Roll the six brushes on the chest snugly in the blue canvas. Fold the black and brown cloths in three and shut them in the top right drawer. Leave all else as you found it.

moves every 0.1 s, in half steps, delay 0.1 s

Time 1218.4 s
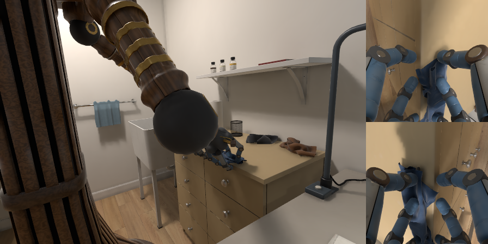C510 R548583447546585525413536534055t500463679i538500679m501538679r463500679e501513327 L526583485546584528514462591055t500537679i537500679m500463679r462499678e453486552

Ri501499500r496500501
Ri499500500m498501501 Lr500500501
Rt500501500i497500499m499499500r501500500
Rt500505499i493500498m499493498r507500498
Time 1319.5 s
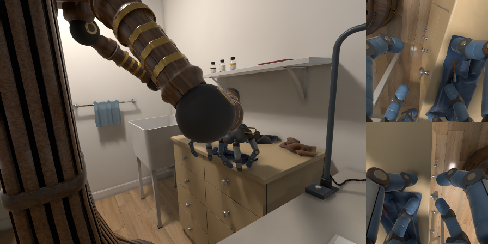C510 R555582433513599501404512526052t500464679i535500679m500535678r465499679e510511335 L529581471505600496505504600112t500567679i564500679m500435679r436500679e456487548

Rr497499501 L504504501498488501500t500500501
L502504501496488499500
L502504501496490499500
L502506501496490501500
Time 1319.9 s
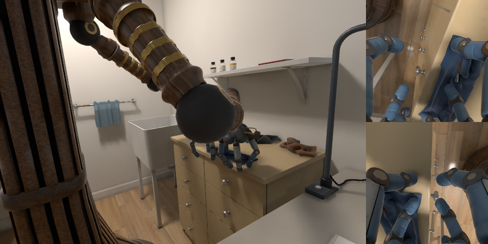C510 R555582433513599501404512526052t500464679i535500679m500535678r465500678e510511335 L530581471505600497496503600111t500566680i564500679m500435679r436500679e456488547

L502506501498490501500t500500499
Rr497499502 L502506499498490499500
L502504499496490499500
L502502501496488501500
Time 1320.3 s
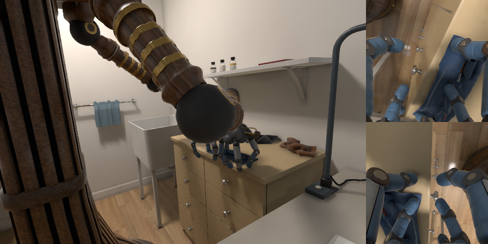C510 R555582433512599501404512526052t500464679i535500679m500535678r465500678e510511335 L531581471505600498489503599112t500566678i564500679m500435679r436500679e457489546

L502502501496488501500t500499501
L502504501498490499500t500499501
L502504501498490499500r499500500e501502498
Rr497500502 L501504498t500499501
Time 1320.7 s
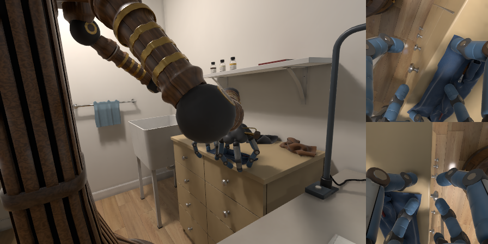C510 R555582433513599501404512526052t500464679i535500679m500535678r465500678e510511335 L532581471505600498482503598111t500565679i564500679m500435679r436500679e457490545

hold
hold
Rr496500502 Lt500498500
hold
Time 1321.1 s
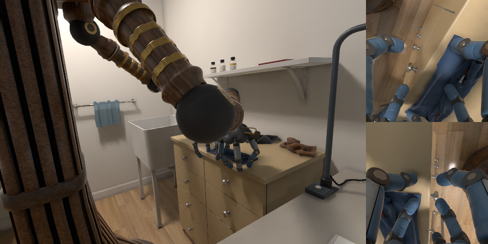C510 R555582433513599501404512526052t500464679i535500679m500535678r465500679e510511335 L533581471505600498480503598111t500566679i564500679m500435679r436500679e457490545

Rr496500503 L498504499496496499500
L500504500496494499500
L501504498496492501500
R499506498 L502504499496490501500t500498500
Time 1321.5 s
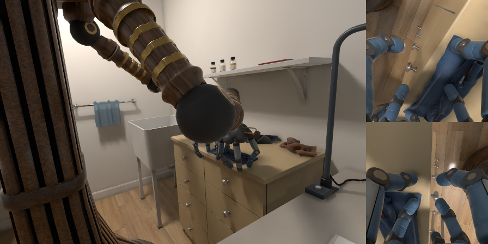C510 R555582433513599501404512526052t500464679i535500679m500535678r465500679e510511335 L533581471505600498477503597110t500565679i564500679m500435679r436500679e457490545

L502504501496490499500r499501499
L502504501496492499500t500498499r498501499
L502504501496492499500
L502504501498490499500
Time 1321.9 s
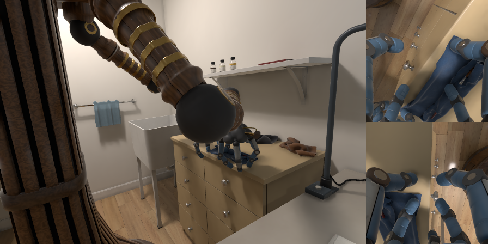C510 R555582433513599501404512526052t500464679i535500679m500535678r465500679e510511335 L534581471505600498471503596110t500564678i564500679m500435679r435500678e457491544

L502504501498492499500
Lr499501501
Lt500499501
Rr495499501
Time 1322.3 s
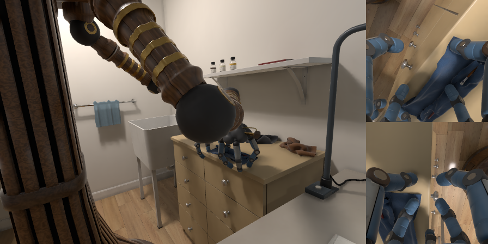C510 R555582433513599501404512526052t500464679i535500679m500535678r464500679e510511335 L535581472506600499467503594110t500564678i564500679m500435679r436500678e457491544

hold
Lr498500501
R498504499 L498502499
R498496499 L496496499t500500501
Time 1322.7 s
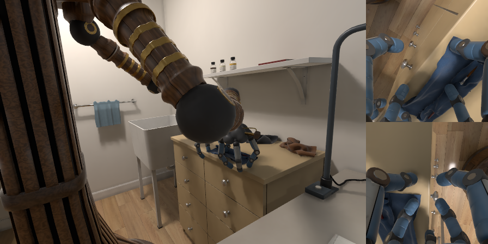C510 R555582433512599501404512526052t500464679i535500679m500535678r464500678e510511335 L535581471506600499467503594110t500564679i564500679m500435679r435500679e457491543

R498488499 L496486501
R498478499r498500502 L496476501t500501500
R498470499r502500499 L494472498r500500499
R498472499r504501499 L492474498r501500499
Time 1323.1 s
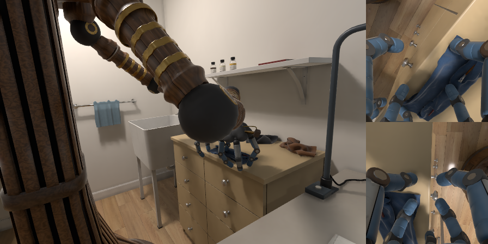C510 R555578433512599500404512526052t500464679i535500679m500535678r460499680e511511335 L534577471506600498467504594110t500564679i564500679m500435679r434500679e457491545

R498478499 L494478498
R498488501 L498486499
hold
L498500501
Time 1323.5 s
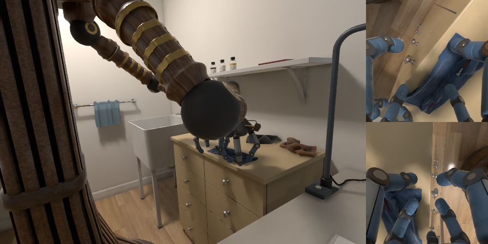C510 R555575433512599499404512526052t500464679i535500679m500535678r464500679e512510335 L534574471506600498467504594110t500565679i564500679m500435679r435500679e457490546

hold
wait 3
R496498501
hold
hold
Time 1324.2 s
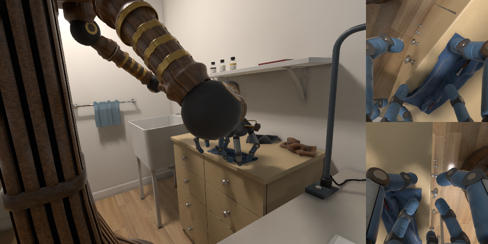C510 R555575433512599499404512526052t500464679i535500679m500535678r464500679e512510335 L534574471506600498467504594110t500565679i564500679m500435679r435500679e457490546

hold
R499498502t500506499i495500500m500495500r507500499 Lt500494500i494500500m500506500r505500501
R501498504501500498500t500512499i489500500m500490500r512500499 L499498504502502499500t500488500i489500500m500511500r511500501
R500498506t500511500i489500500m500489500r511500500 L500500506502506499500t500487500i488500500m500512500r512500500
R500498508501500496500t500504498i493500497m500493497r507500497 L500500506503508497500t500487500i488500500m500513500r513500500
R504498509503500497500t500501500i498500500m500499500r501500500 L500498506505508497500t500487500i488500500m500513500r513500500
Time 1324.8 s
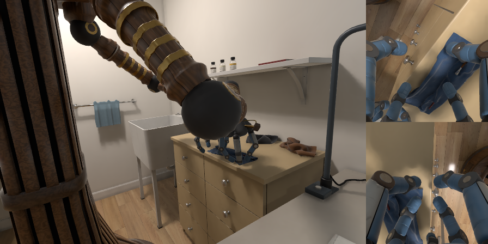C510 R555575434513599500404513526032t500475679i526500679m500526679r474500679e512510335 L534574472506600499470503595087t500552679i554500679m500445679r445500679e457489546

R503498511503500497500t500502499i497500499m500497499r504500499 L500498506507510496500t500487500i488500500m500513500r513500500e512484501
R503498511503500497500t500510497i487500495m500487495r513500495 L502498509507512496500t500487500i487500500m500513500r513500500
R505498512504500495500t500500501i500500501m500500501r500500501 L501498511507512496500t500487500i487500500m500513500r513500500
R507498512504500495500t500500501i498500500m500499500r501500500 L501498511507512496500t500486499i487500499m500513499r513500499
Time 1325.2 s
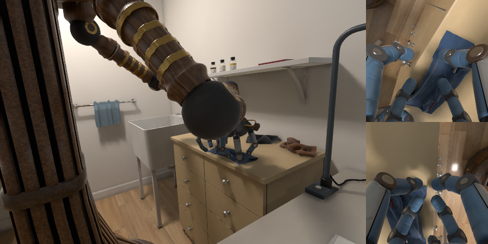C510 R557575436516599502405514527019t500480676i518500676m500519675r482500676e512510336 L535574474509600503478499598056t500536680i539500679m500461679r461500679e459486547

R504498514504500495500t500496502i506500503m500506503r494500503 L501498511507514496500t500488499i487500499m500514499r514500499
R504498514m500503502 L501500511507514496500t500494500i488500500m500512500r512500500
R504498514504500495500t500499501m500502502 L501500511508514494500t500497500i495500500m500505500r505500500
R506498514504500495500 L501498511508514494500
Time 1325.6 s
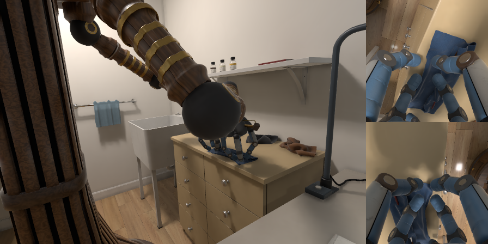C510 R559575440519598505405517527027t500477678i523500678m500524679r477500678e513511337 L536574476514599509489493599027t500523679i524500679m500476679r476500679e460484548

R504498514504500495500 L501498511507512496500t500495498i495500497m500506497r506500497
R504498514504500495500e497506510 L503498511507512496500t500499500i498500500m500502500r502500500
R504498514504500495500e497506510 L501500511507514496500t500497499i495500498m500505498r505500498
R504498514e502504509 L501500511508514494500t500494497i491500496m500509496r509500496
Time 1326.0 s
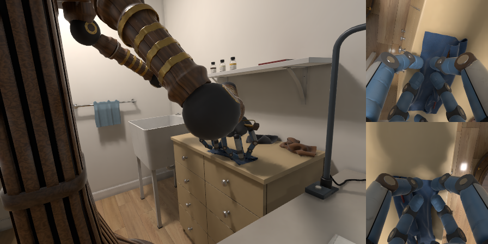C510 R560575442522597507406519528028t500477679i523500678m500524679r477500678e512511339 L537574478517598512498488599022t500520678i522500678m500479678r479500678e461481549

R504498514504498495500 L501498511508512494500t500501501i501500501m500499501r499500501
R506498514504498495500 L501498511507512496500
R505498512504500495500 L501498511507514496500t500505502i505500503
R505498512504500495500 L501500511507514496500
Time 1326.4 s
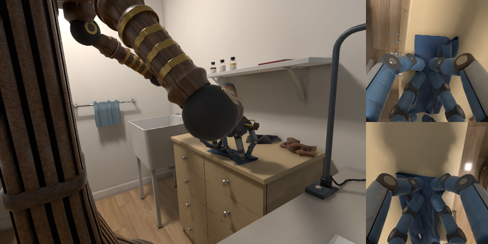C510 R562575446525596510406522527028t500477679i523500678m500524679r477500678e512512340 L538574481523596516509481598022t500521679i521500678m500479679r479500679e462479550

R504498514504500495500 L501500511508512494500
R505498512 L502498509507512496500
R503498511503500497500 L502498509507510496500
R502498509503500497500 L502498509506508495500
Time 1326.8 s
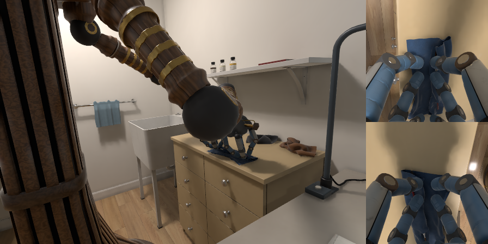C510 R564575448527596511407523528028t500477679i523500678m500524679r477500678e513512341 L539574483527594519516476596023t500522679i521500679m500479679r479500679e463477550

R500498508 L498500506505508497500
R500496506501500498500 L498498506502506499500
R500498506501500496500 L499498504502504499500
hold
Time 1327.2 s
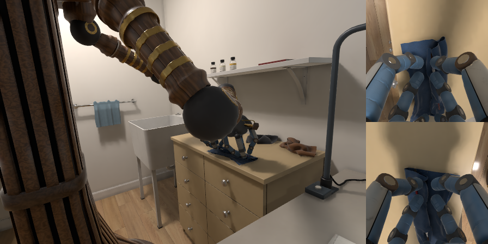C510 R564575450529595513407525528028t500477679i523500678m500524679r477500678e513512341 L540574484530593521521472594024t500522679i521500679m500479679r479500679e463476551

hold
hold
R498502499 L498504499
R498508499 L498508501
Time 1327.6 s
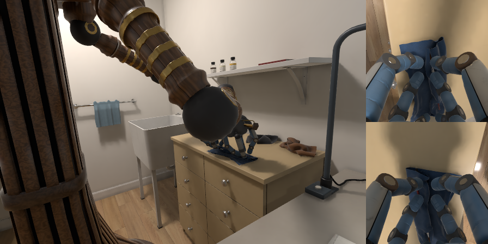C510 R565575450530595513408525528028t500477679i523500678m500524679r477500678e512513341 L540575484530593521521472594024t500522679i521500679m500479679r479500679e463476551

R498512499 L496512501
R498514501 L496516501
R498516501 L498518499
R498516501 L498516499e504502495
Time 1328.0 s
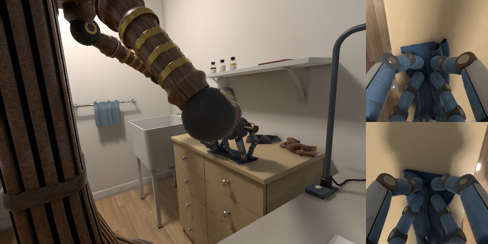C510 R565578450530595513408525528028t500477679i523500678m500524679r477500678e512513342 L540578484530593521521472594024t500522679i521500679m500479679r479500679e462478550

R498512499 L498512501
R496508499 L498508501
hold
R498502501
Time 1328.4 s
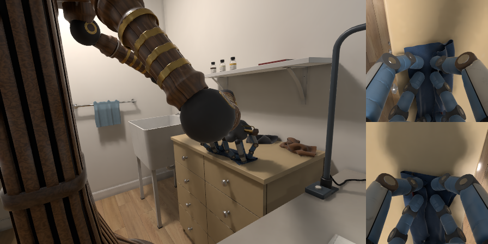C510 R564580450530595513408525528026t500477679i523500678m499522678r477500678e511513342 L539580484530593521521472594022t500522679i521500678m500480678r479500679e463478549

Rm501502501
Rm501503501 Lm501498501
Rt500499500i502500501m501504501r498500501 Lt500501500i502500501m501496501r498500500
R502502501499500502500t500494500i507500501m501510501r494500501 L499502504499502502500t500506500i508500501m501491501r494500500
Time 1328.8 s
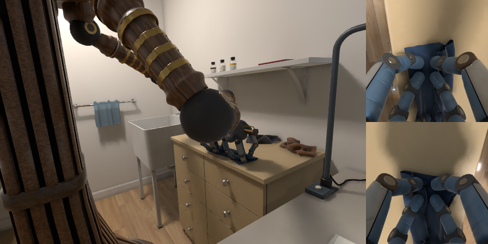C510 R564580450530595513407525528026t500476679i523500678m499522678r477500678e511513342 L539580484530593521521472594023t500522679i521500678m500480678r478500679e463478549

R504500499499500504500i509500501m502511502 L500500506497502503500i509499501m501489501
R504500499496500505500i509499501m502511502 L502500507496500505500i510500501m501489502
R504500499496500505500i508499502m502510503r498500500 L502500507496500505500i508500501m501490502
hold
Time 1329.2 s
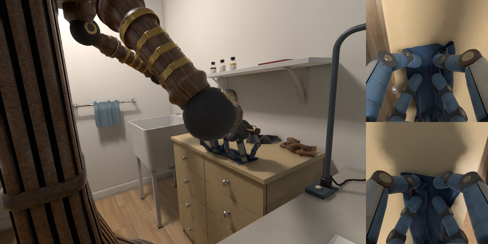C510 R566580450526596511407522528038t500471679i529500678m500528677r472500679e513513343 L540580485527595519522475594035t500528679i528500678m500473677r474500679e463477550

R500500500499500502500i505500502m501508503 L497500503499500502500i505500502m500493503
Rm501508503 Lt500498499i501500500m500497501r502500499
R498502499 Lt500494497i492500497m500506498r509500496
Lt500490495i485500493m500513494r515500493
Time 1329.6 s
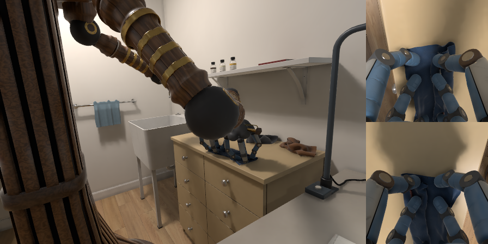C510 R566580450525596511406521528040t500471679i531500679m500530678r471500679e514512344 L540580486526595519523475594030t500524677i526500677m500474677r478500677e463477550

R498502499t500495500i508500501m501512503r495500500 Lm500513494
R501502498i510500501m501514503r494500500 L499498504t500501500i498500499m500503499r501500499
R502502499498500501500i510500501m501514503 L500498506499500502500t500511504i511500505m500489505r486500505
R502502499t500498500m501513503 L500498508t500514504i516500506m500484506r481500506
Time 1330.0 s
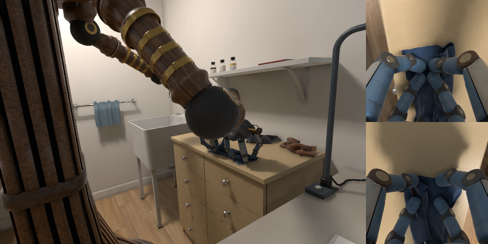C510 R567580449525596510406521528048t500466679i537500679m500534678r466500679e514512344 L540580486525595519523476594024t500523676i521500674m500479675r482500674e463477550

R502502499m501512503 L500498506t500510503
Lr492500502
Ri502499502 Li503500501m500494502
Ri501499502 Li503500501
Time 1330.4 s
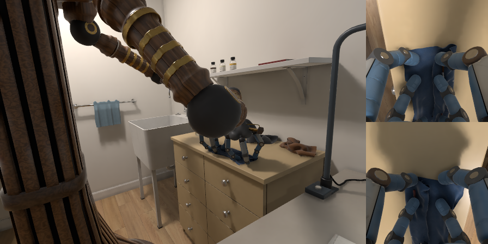C510 R567580449524597510406521528052t500465679i539500679m500537678r465500679e515512344 L541580487525595518523476594043t500533679i532500678m500470677r468500679e463476551

Ri500499501m501509504 Lm500494502
Rt500497500i503499501m501511504r497500500 L498500501t500502500i505500501m500492502r497500500
R500504500500500500500t500494500i506499500m501514503r494500500 L497500503t500506500i509500501m500487502r494500500
R504504499i507500500m501515503 L498500506498500501500i510500501m500486502r494500500
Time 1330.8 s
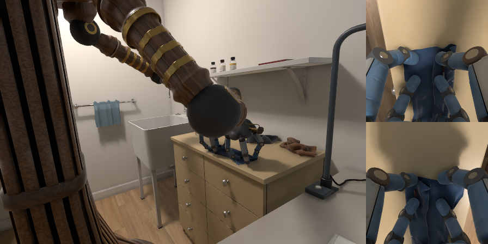C510 R567580449524597510406520528056t500462679i540499680m500538679r463500679e515512344 L540580487525595518523476594049t500535679i535500678m499467678r466500678e462476551

R504504499500500500500 L500500506i509500501m501487502
R502504499m501513503 L500500506499500502500i507500501m501489503
R500504500498500499500i501500500 L499502504499500502500
Li503500501m501492503
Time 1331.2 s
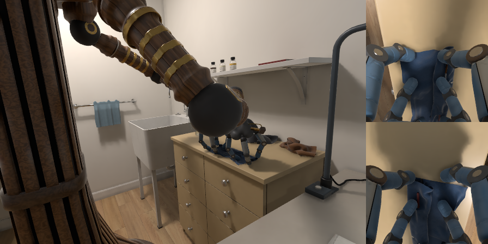C510 R569579449523597509406520528065t500459679i545500679m500543679r460500679e516511344 L541579489523596517523478595059t500539679i542500679m499460678r461500679e462476552

Ri497500500m501509503 Li502500501
Ri496500499 Li501500501
Rm501508504 Li500500501m502493503
R498504499t500495500i503500500m501514503r494500500 Lt500506500i506500501m502487503r494500501
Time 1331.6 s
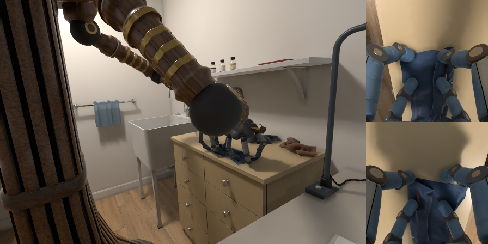C510 R569579449523597509406520528064t500459679i541500679m500543679r459500679e516511344 L541579489523596517523478595059t500539679i542500679m499460678r461500679e462476552

R502504501500500500500 L499502504499500502500i507500500m502486503r494500500
R504506499498500501500m501515502 L500502506t500504500m502485503
R504506499498500501500 L500504506499500504500
L501504504i499500500m502488502
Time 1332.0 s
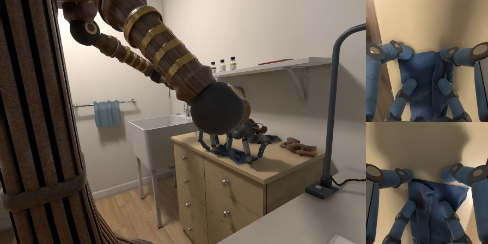C510 R570579448521597509406518528074t500454679i545500679m500547679r454500679e517510345 L541579490521596516523479595069t500544679i548500679m499455679r456500679e462475552

R498504499498500499500 L499504502i497500500
Li496500500m502490502
hold
Rm501509503 Lm502491503
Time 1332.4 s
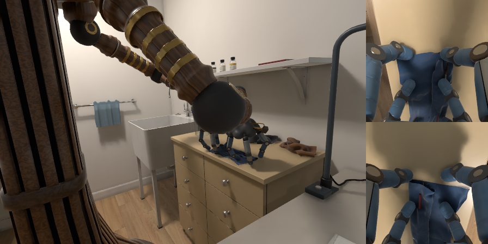C510 R570579448521598508405518528075t500454679i545500679m500548679r454500679e518510345 L541579490521597516523480595071t500544679i545500679m500454678r456500679e462475552

hold
R494504500m501508503 L494504498m502492503
R492506500 L491504495
R488506497m501508503 L487504494m502492503
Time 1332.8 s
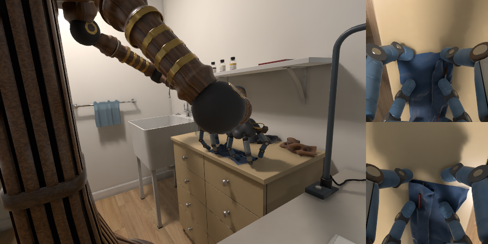C510 R570579448521597508406518528073t500454679i545500679m499547679r454500679e517510345 L541579490521597516523480595070t500544679i544500679m499454679r456500679e462475552

R485504494 L485504494m503492503
R483504493m503509503 L486504492
R483504493m504509503 L484504491m504492503
R481504492m505509503 L482504491m504492503
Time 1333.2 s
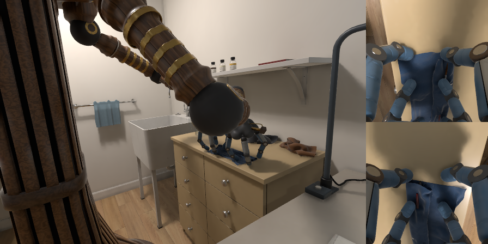C510 R567579447521597508406518528073t500454679i545500679m497546679r454500679e516511343 L539579488521597516523480595070t500544679i544500679m499455679r456500679e461476553

R481504492 L481504492m505492503
R483504493m506510503 L483504493
R483504493m506510502e488508497 L483504493m505492502
R483506493 L482506491m505492502
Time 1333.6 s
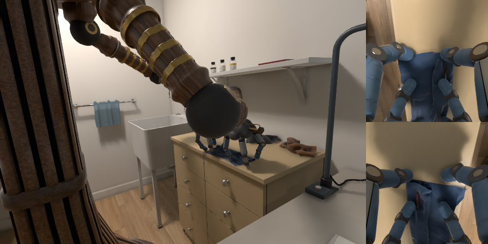C510 R564579445521597509406518528072t500454679i545500679m499546679r454500679e513512341 L535579487521597516523480595069t500544679i544500679m499456679r456500679e460477553

R483506493m506509502 L482506491
R484504491m506510502 L483504493m505492502
R486504492 L485504494
R489504495 L487504494
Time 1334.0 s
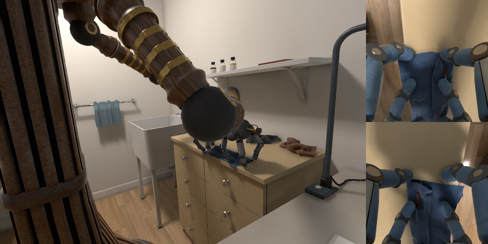C510 R562579444521597509406518528073t500454679i545500679m500546679r454500679e512512340 L533579485521597516523480595069t500544679i544500679m501456679r456500679e460477553

R490504497
R492504498 L492504498
hold
Lm502493502
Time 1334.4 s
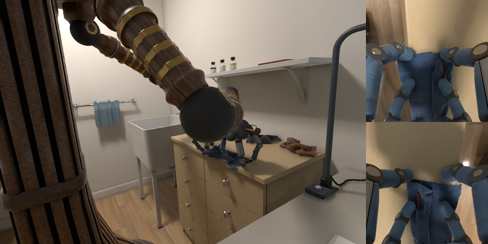C510 R561579443521597508406518528073t500454679i545500679m501546679r454500679e511513339 L532579485521597516523480595070t500544679i544500679m502455679r456500679e459478553

R496504499 L498504501m501493502
Rt500502500i498500500m503507503r502500500 Lt500499500i498500500m500496501
R496498499t500506500i494500500m500498501r506500500 L498498501t500495500i494500500m499504500r504500500
R496490499m500496501 L498490501t500495500m498505500
R498480499t500506500i494500500m500494500r506500500 L498480499t500495500m499506500r504500501e507484504
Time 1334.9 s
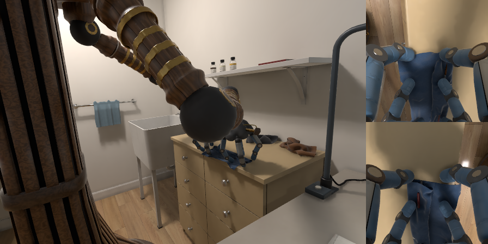C510 R561579443521597508406518528067t500459679i541500679m501545680r458500679e511512339 L532578485521597516524479595064t500540679i540500679m501457679r458500679e459477554

R498472499m499493500r504500500 L496472499t500499499m499502499r501500500
R494478500503498497500t500503499i496500499m499495499r504500499 L494478498501500496500t500496499i494500498m500506498r505500499
R488490499505498491500t500501500i499500500r502500500 L494490498502500492500t500499500i499500500m500501500r501500500
R480498496508500488500 L487500494506500487500t500497500i495500499m500505499r505500499
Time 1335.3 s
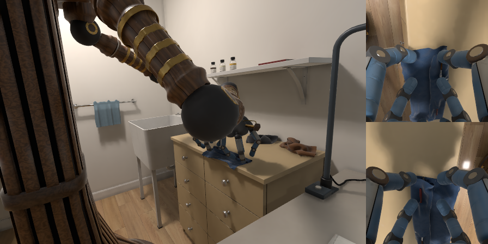C510 R560575443524597510406520527056t500463679i537500679m500539679r462500679e511512337 L532574484523596517523478595055t500537678i536500678m500462678r462500678e460475555

R470500495511500484500t500499500m500499500 L479502487508500486500t500501501i502500501m500500501r500500501
R460502493511500484500 L473502484507502483500
R455504491511500484500e456506464 L470504481507502483500r499500500
R451504490509500484500e457504462 L468504480507500483500
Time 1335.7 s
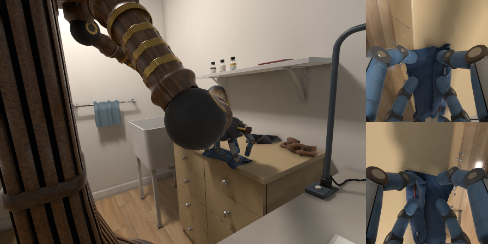C510 R552575441536591519409530530056t500462679i537500679m500538679r463500679e502513328 L527575481536591522520469593056t500537679i537500679m500462679r462500679e458478554

R451506490509498484500e461500463 L468506480507500483500
R455506491511498484500 L470508483509500484500
R460506493510500486500e483486466 L475508484509500484500
R471508493510500486500e505476470 L483510489509500484500
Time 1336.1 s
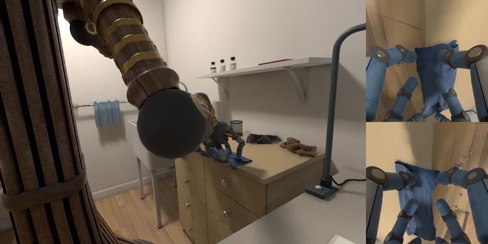C510 R544576440545585525413537531056t500462679i537500679m500538679r463500679e495512320 L522576477545585527517462591056t500537679i537500679m500462679r462500679e457483551

R482510497511498484500e505480474 L487510494509500484500
R488512497509498484500e504484480 L492512498509502484500
R492514498509500484500e512484487 L492514498509502484500
R494516498509500484500e513486491 L494516498509500484500
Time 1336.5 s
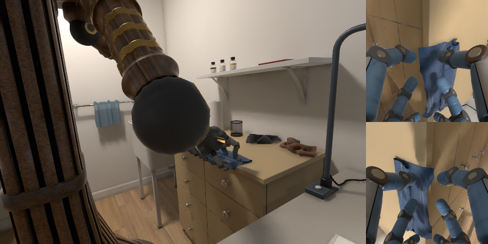C510 R542579439555577531417545534056t500462679i537500679m500538679r463500679e496507315 L521579476555577532512455588056t500537679i537500679m500462679r462500679e458486548

R496518499508500486500e506492493 L496518501508500486500
R496516499508500488500e505494497 L496516499506500487500
R494516500507500490500e506496500 L494514498505500489500
R494512500505500491500e516494503 L496512501505500491500
